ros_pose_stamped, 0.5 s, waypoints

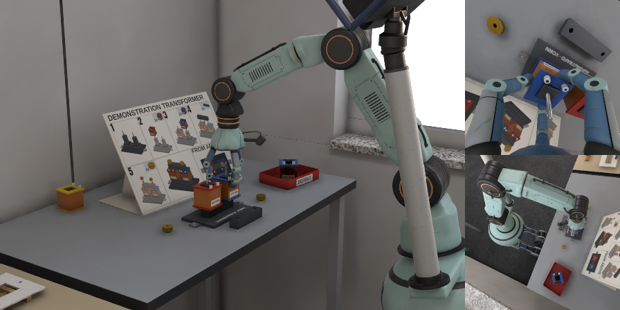R 494 31 88, 0 4 -100, 11 99 4, 47, tips 0 -24 145, 32 18 146, -30 17 146. Base. Camera -474 1721 717, 47 -84 -28, -87 -49 -1
pose: {position: {x: 0.4945, y: 0.0313, z: 0.0877}, orientation: {x: 0.054, y: 0.998, z: 0.019, w: 0.000}}
gripper: {position: 0.0473}
thumb: {thumb_x: 0.0000, thumb_y: -0.0240, thumb_z: 0.1453}
index: {index_x: 0.0323, index_y: 0.0180, index_z: 0.1461}
middle: {middle_x: -0.0296, middle_y: 0.0167, middle_z: 0.1461}
base: {forward: 0.0000, left: 0.0000, turn_left: 0.000}

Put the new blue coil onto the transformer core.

pose: {position: {x: 0.4945, y: 0.0312, z: 0.0890}, orientation: {x: 0.050, y: 0.999, z: 0.019, w: 0.000}}
gripper: {position: 0.0830}
thumb: {thumb_x: 0.0000, thumb_y: -0.0473, thumb_z: 0.1464}
index: {index_x: 0.0487, index_y: 0.0280, index_z: 0.1463}
middle: {middle_x: -0.0462, middle_y: 0.0274, middle_z: 0.1464}
base: {forward: -0.0001, left: 0.0000, turn_left: 0.000}
